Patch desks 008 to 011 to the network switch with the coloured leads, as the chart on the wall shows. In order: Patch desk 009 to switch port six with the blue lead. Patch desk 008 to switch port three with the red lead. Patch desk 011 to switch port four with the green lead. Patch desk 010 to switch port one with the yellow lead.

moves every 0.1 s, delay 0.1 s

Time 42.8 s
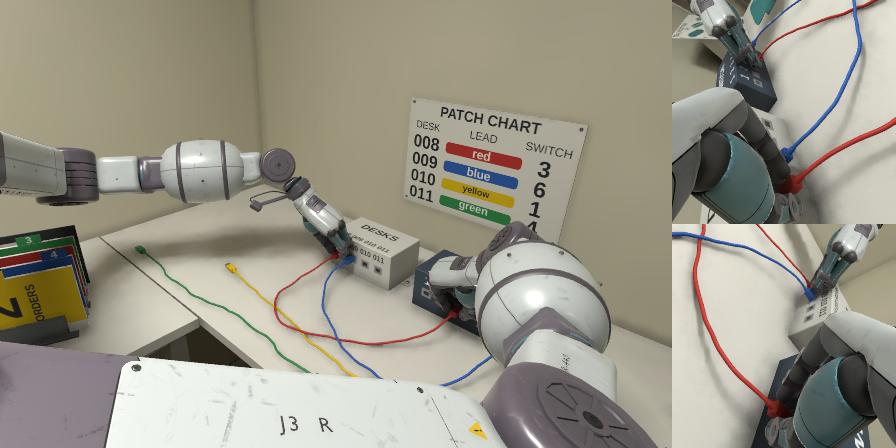C527 R561641435524591532429494570009t522537653i524578655m509555586e533574298 L500639494532591527428505569008t522462653i523422654m509445585e358585472

R496488496500501500500m499500503 L492487498500498500500
R491484494500504500500m499500503 L483484499500495500500m500500503e479481504
R486482492500507499500 L472483500500492500500i500499501m500500502
R481483489500511499500 L461483503500488500500m500500502
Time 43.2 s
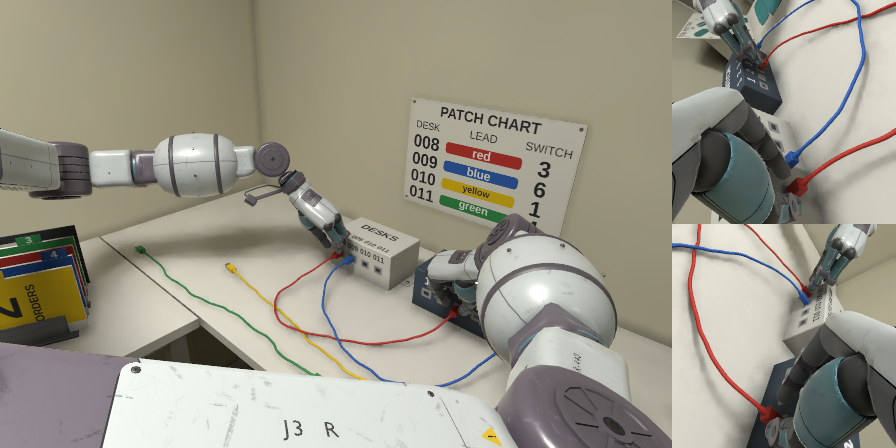C527 R558635433526591531432494573008t522537653i524578655m508555591e535569292 L495634494531591529424505565008t522462653i523422655m509445590e349577473

R476487487500514500500m500500502e512479475 L453488505500485500500m500500502
R474487487500516500500e511476477 L450488507500484500500
R473487487500517500500 L450489507500484500500
R472490487500517501500 L450492507500483500500
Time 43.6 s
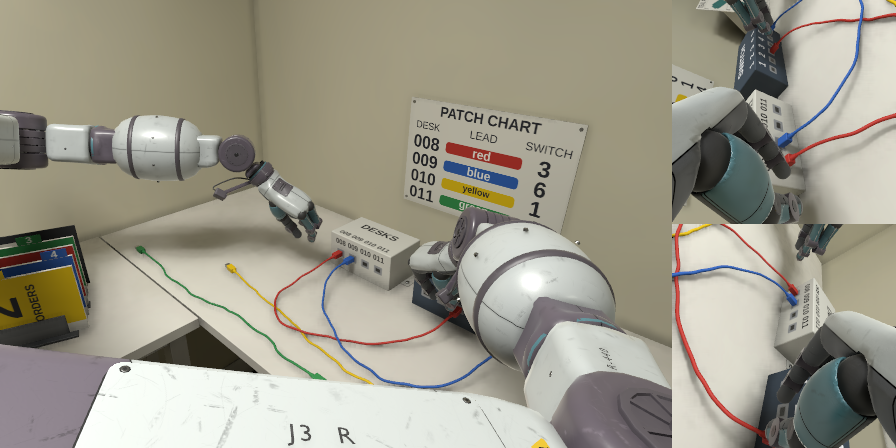C527 R548629428533591525449495586008t522537653i524578655m508555593e539560282 L475628497524590536411505546009t522462653i523421655m509445593e328557474

R471494486500517501500 L449496507500483500500
R471496486500518500500 L450497507500483500500
R472497486500518500500e498510495 L450498506499484500500e481435491
R472500487500517500500e495519496 L451500506499484500500
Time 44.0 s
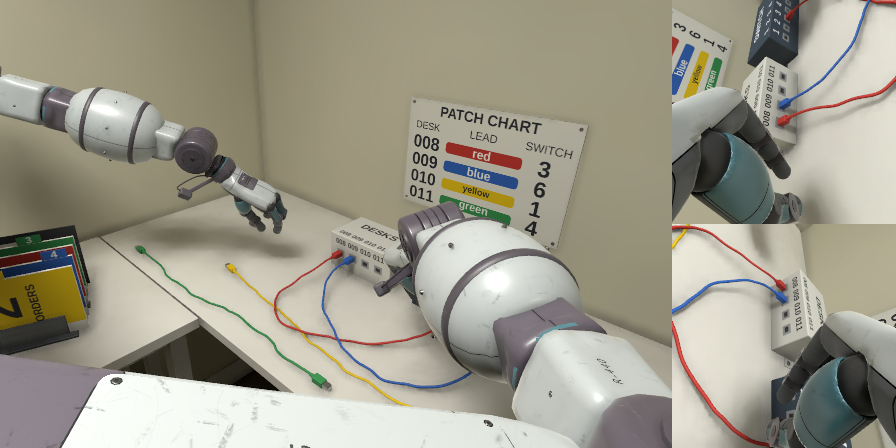C527 R536626421538591516473495596008t522537653i524578655m508555593e539563277 L453626501514590541403505523009t522462653i523421655m509445593e317527472

R473499488500517500500e493523499 L452500507500484500500
R472501487500517500500e493523503 L451501507500484501500
R471500487500517499500e493519507 L450500508500483501500
R470500486500518499500e493519511 L449500508500482501500
